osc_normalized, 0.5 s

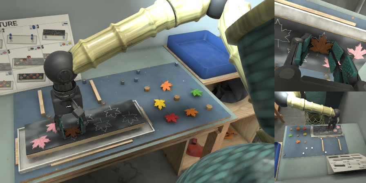R 569 170 87, 3 1 -100, 8 100 2, 53. Camera 26 230 649, 69 -37 -62, -44 -89 4

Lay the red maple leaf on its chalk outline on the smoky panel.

[0.003, 0.000, -0.032, 0.000, 0.000, -0.001, -0.13]
